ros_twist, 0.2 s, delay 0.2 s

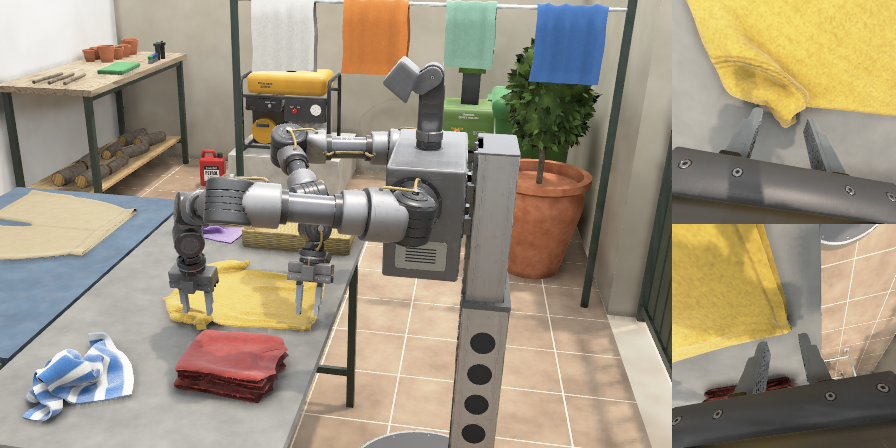R 321 123 51, 0 39 -92, -100 1 0, 35. L 590 179 55, 0 -15 -99, -100 1 0, 50. Base. Camera -21 1690 923, 16 -92 -37, -98 -18 1

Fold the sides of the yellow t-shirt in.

right_twist: {linear: {x: 0.001, y: -0.007, z: 0.029}, angular: {x: -0.18, y: 0.22, z: -0.59}}
right_gripper: {position: 0.035}
left_twist: {linear: {x: 0.001, y: -0.001, z: 0.028}, angular: {x: 0.04, y: -0.02, z: -0.63}}
left_gripper: {position: 0.050}
cmd_vel: {linear: {x: 0.000, y: 0.000}, angular: {z: 0.00}}
